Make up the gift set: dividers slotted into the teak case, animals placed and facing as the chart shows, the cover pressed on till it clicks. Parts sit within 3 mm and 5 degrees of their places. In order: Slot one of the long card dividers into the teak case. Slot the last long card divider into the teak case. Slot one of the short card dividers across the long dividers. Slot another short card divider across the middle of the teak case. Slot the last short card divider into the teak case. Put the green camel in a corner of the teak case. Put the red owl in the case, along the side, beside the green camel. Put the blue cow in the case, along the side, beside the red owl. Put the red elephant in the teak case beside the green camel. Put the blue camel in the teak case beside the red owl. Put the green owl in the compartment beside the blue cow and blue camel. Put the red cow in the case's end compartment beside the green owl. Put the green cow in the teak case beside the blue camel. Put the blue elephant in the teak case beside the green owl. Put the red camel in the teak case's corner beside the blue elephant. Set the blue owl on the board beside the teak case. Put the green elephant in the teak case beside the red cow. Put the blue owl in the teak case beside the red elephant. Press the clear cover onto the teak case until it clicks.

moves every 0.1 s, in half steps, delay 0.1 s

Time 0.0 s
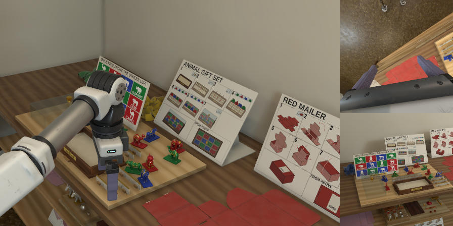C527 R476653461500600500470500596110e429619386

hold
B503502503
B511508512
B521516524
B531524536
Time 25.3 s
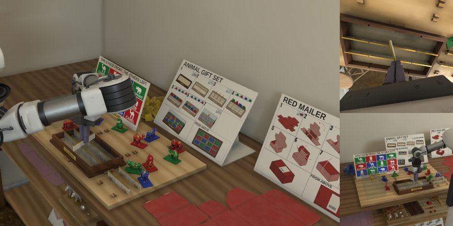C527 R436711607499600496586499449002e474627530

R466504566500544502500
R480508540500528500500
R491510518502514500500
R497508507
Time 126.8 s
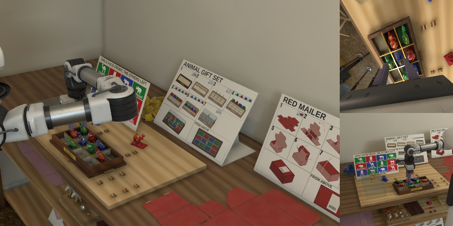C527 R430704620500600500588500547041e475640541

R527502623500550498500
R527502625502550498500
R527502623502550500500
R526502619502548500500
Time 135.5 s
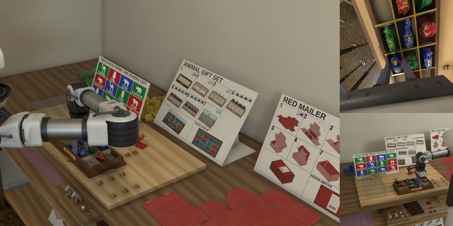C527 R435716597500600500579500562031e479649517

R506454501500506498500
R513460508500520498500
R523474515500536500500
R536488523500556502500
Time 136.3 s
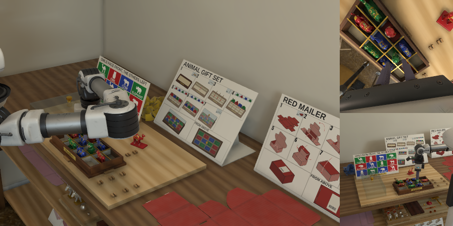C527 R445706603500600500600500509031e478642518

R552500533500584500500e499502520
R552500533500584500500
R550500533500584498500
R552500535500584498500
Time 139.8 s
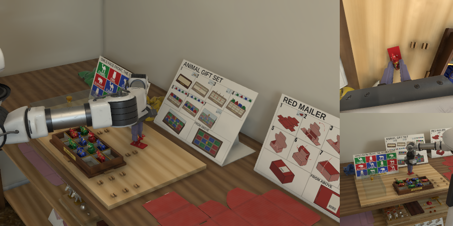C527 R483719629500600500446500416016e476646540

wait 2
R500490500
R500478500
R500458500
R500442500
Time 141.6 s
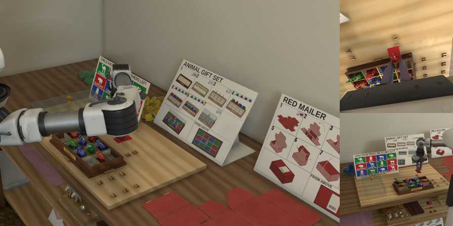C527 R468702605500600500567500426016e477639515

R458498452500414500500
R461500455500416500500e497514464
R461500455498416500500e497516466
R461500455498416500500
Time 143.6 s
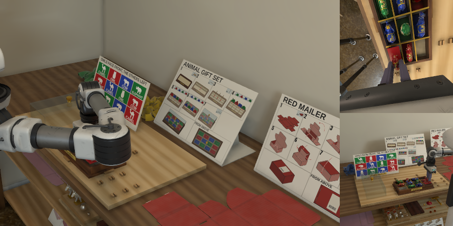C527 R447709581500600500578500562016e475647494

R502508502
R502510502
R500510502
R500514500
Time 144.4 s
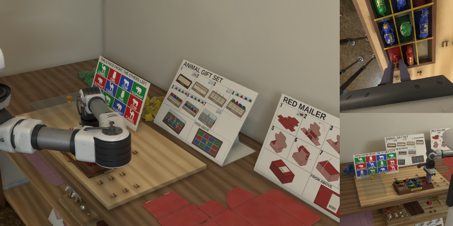C527 R448715581500600500578500562016e475650495

R500510500
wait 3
R500500500500500500510
R500500500500500500507
hold
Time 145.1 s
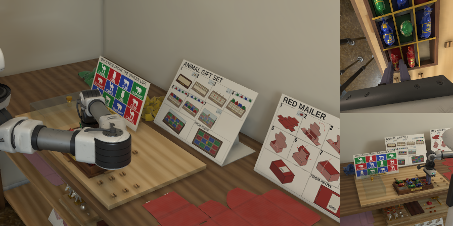C527 R448717581500600500578500562016e475651495

hold
hold
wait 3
R500496500
R500484500e500492500
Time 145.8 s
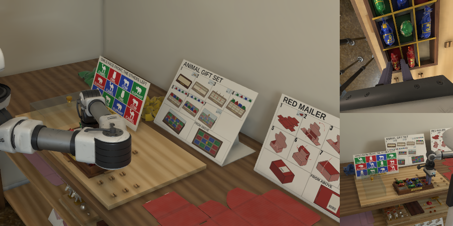C527 R448717581500600500578500562023e475651495

R500466500e500476500
R500454500e500458500
R500448500e500450500
R500450500e500452500
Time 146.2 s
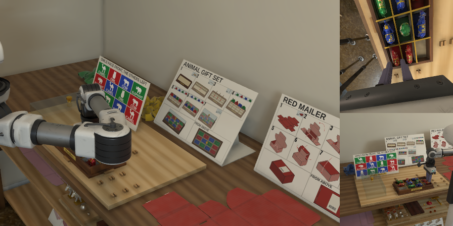C527 R448710581500600500578500562023e475646495

R500454500e500456500
R500462500e500460500
R500476500e502468500
hold
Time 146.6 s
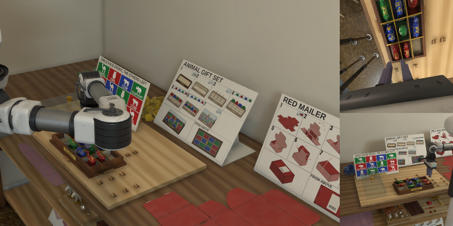C527 R448700581500600500578500562023e475636495

hold
hold
hold
hold
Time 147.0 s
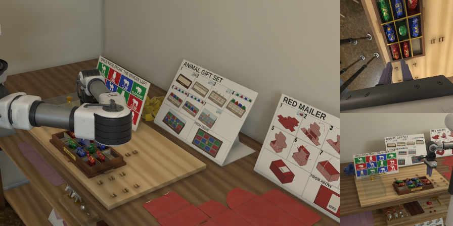C527 R448699581500600500578500562023e475634495

R500490500500500500540
R500478500500500500540
R500460500500500500540
R500442500500500500540
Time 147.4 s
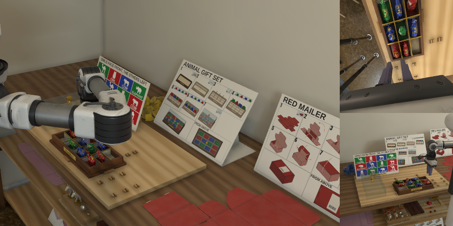C527 R448696581500600500578500562023e475633495

R500428500500500500540
R502418500500502500540
R511416504498508500527
R522422509498516498500
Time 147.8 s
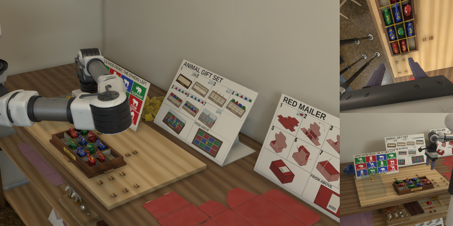C527 R448679581500600500579500561063e474625494

R541440518495534497500
R561458525491550495500
R578476533487566496500
R589490537488576498500
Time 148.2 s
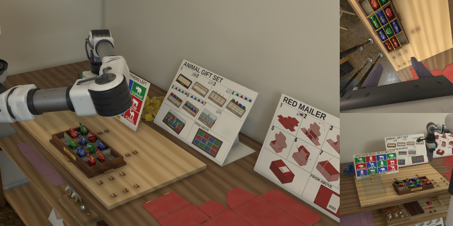C527 R458667586502600495594500535077e474615498

R593498538488578498500
R591502539486580498500
R589502541486580500500
R592502543486580502500
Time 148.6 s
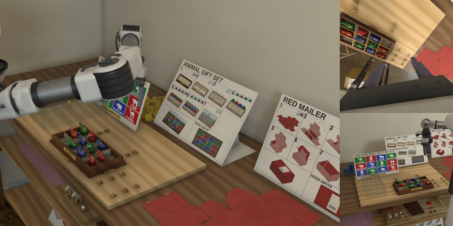C527 R475666593497599486599501484077e474610510

R590502543487580506500
R587502541489578508500
R579502538491570505500
R566502532493560505500
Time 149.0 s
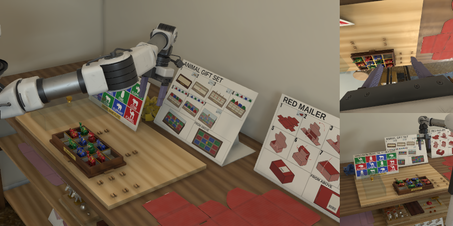C527 R497666603480596483567501426077e475612527

R546504523497542505500
R528504514498526502500
R513504508498512500500
hold
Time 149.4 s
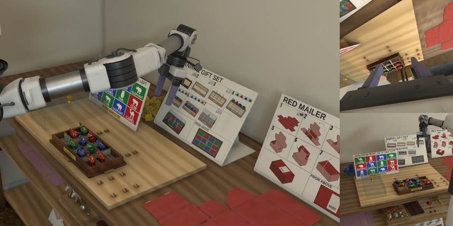C527 R505666608472595487544500410077e475615538

hold
hold
hold
B503503502
B508510506
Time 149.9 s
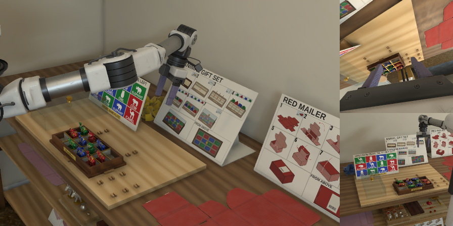C527 R505666608473595486544500410077e474616539

B513517510
B518523514
B522528517
R500500500 B526533520
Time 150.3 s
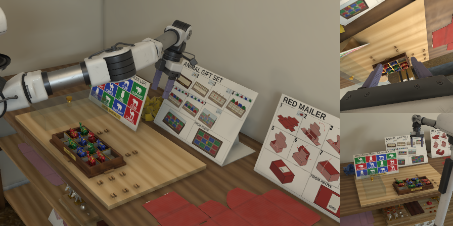C527 R501666624473595486547500412077e473616551

B529537522
B530540523
B531541524
B531541524
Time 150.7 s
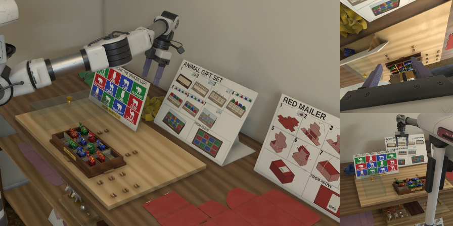C527 R490666655474595484553500415077e468616579

B531539524
B529537523
B526534520
B522529517
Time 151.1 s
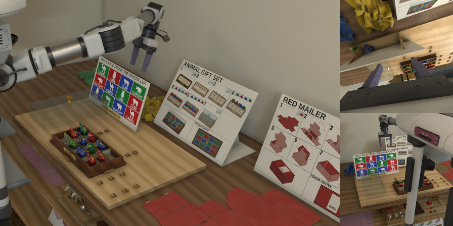C527 R477667687475595482559500419077e460616610

B518523514
B514517511
B509511507
hold
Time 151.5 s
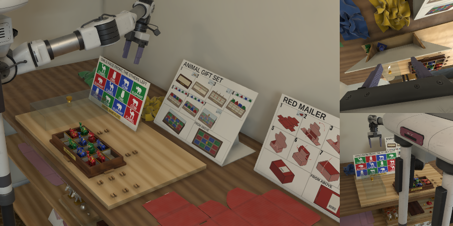C527 R469666704476595481562500421077e454616628

hold
hold
hold
hold
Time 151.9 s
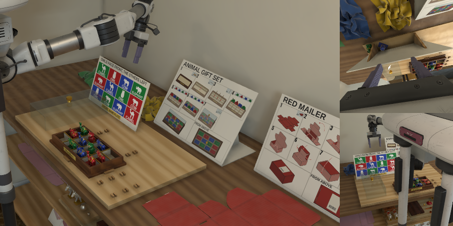C527 R469666704476595481562500421077e453616630

hold
hold
R496506503498500502467
R491516507497502505500
R484530517495502507500
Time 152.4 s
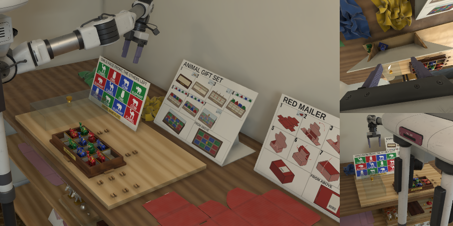C527 R468667705476595481562500421077e453616631

R477542522492502511500
R470554527488504514500
R468560531488504516500
R466560531488504516500
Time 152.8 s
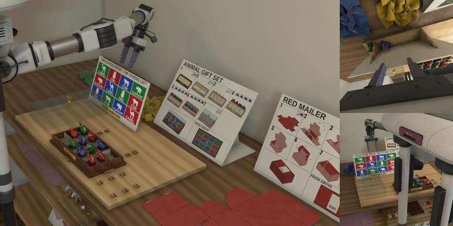C527 R463675709467591475560500420050e450623639

R468558531488504516500
R475544524492502511500
R484530515495502507500
R489522508497502505500
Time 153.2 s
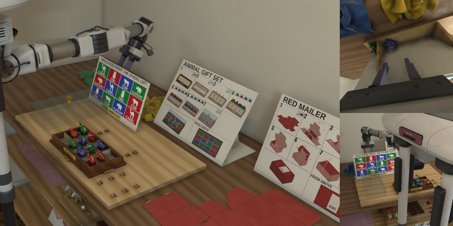C527 R457687716456585469558500419044e441634653

R487528506495500507500
R487528508495500507500e450522546
R483532509497502505500e463518534
R483538505498502502500
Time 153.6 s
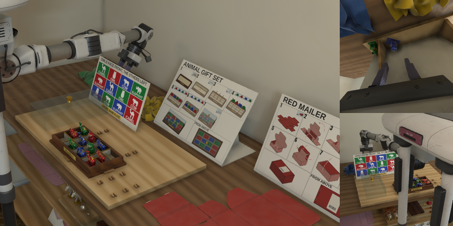C527 R454693717452581467557500418044e432639661

R479550495
R480552489498500502500
R481546485
R482544487
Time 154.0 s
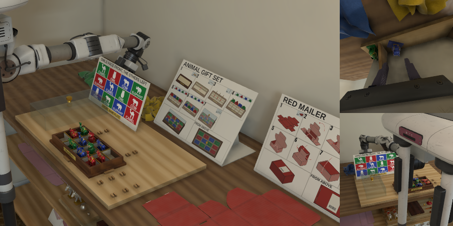C527 R450703717450580466557500418044e435641659

R486534490
R491522493
R495512497
hold
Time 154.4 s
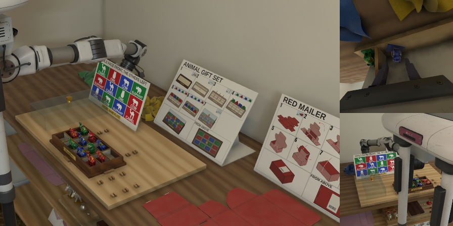C527 R447710714450580466557500418044e439642654

hold
hold
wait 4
R499506496502506498500
R499514494503510495500e524482472
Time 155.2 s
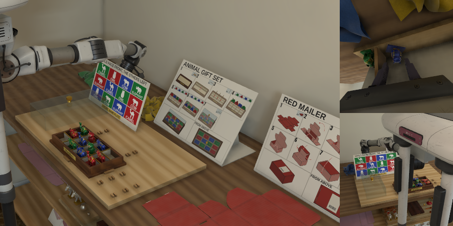C527 R447711714450580466557500418044e440642654

R497522492503508495500
R493528493502504498500
R491530493
R493530493
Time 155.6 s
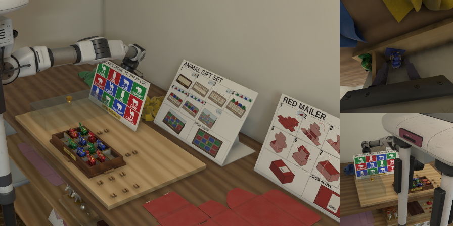C527 R446715713451582470552500415044e444641650

R495524495
R497516496
R498508498
hold
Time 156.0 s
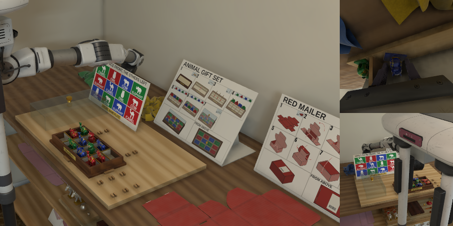C527 R444721712451582470552500415044e444643649

hold
hold
R500500500500502500460
R500500500500500500460
R500500500500500500460
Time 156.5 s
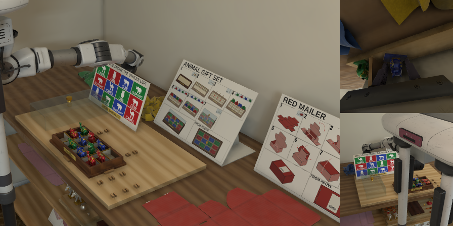C527 R444721712451582470551500414044e444643649

R500500500500500500460
R500500500500500500472
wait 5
R502492502
R507484503
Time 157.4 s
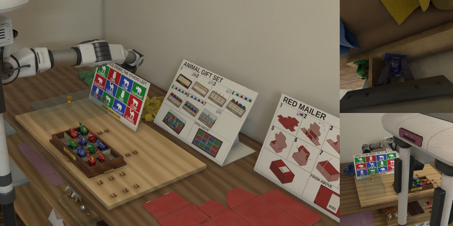C527 R444721712451582470552500414027e444643649

R511468508
R514454512
R516440514
R521432515
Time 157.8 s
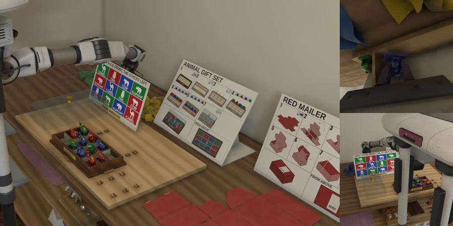C527 R446715713451582470552500414027e443641650

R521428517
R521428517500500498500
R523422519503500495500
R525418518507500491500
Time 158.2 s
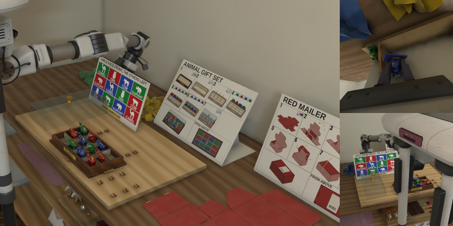C527 R451699717451582471552500414027e440636654

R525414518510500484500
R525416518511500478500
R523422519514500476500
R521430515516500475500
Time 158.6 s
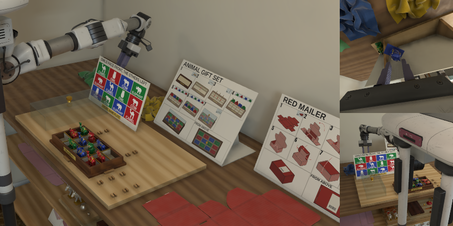C527 R456681721461589476552500414028e439625654

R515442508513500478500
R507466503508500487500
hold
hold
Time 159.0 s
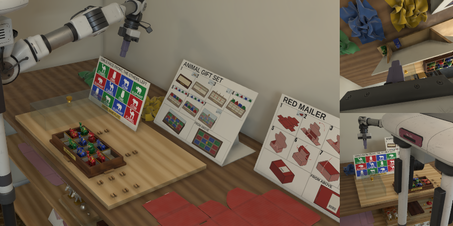C527 R459669723475596485552500414000e441612647

R500508500498498502540
R500518498497494505500
R501538496493488509500
R503554495492482511500
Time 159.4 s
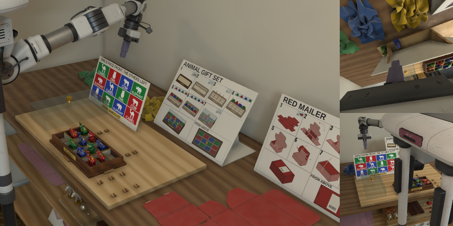C527 R459670723475595484553500415000e441614648

R501566494490480514500
R501570492490482514500
R496570488491486509500
R490564487493490505500
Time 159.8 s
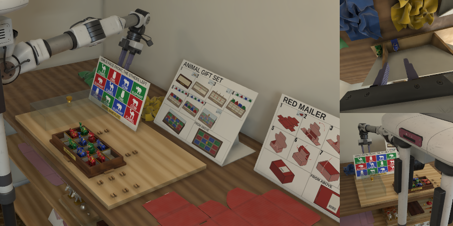C527 R460684721468591473564500423040e436627657

R484558486496494503500
R481556485
R481554483
R481554485
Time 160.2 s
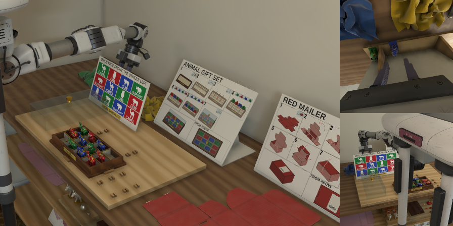C527 R457696719467589469568500427040e439633655

R482550487
R484542488
R489530492
R493518495
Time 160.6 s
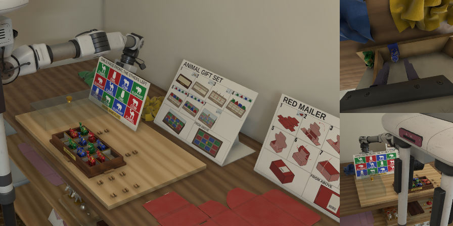C527 R453708715467589469568500427040e443635651

R498508498
hold
hold
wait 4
R498508500498500502500
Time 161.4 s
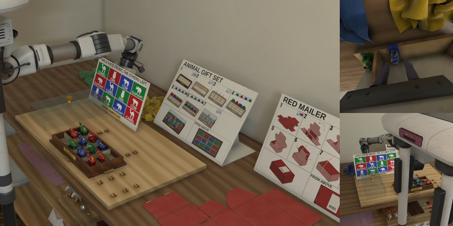C527 R452711715467589469568500427040e443635650

R496516499497498505500
R494526499497498505500
R491530497
R493534493
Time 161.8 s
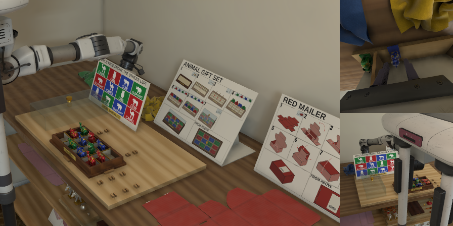C527 R451714715465588467569500427040e442639652

R493532493
R495524495500500500500
R495514497
R498506498
